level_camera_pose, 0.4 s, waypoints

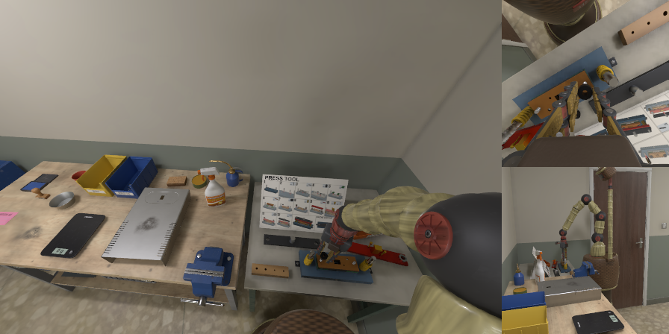R 310 779 305, -1 100 0, -84 0 54, 27. Base. Camera 1752, 0 68 73, 100 0 0
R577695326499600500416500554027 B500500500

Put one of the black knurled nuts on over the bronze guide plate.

R577698326500600500415500553016
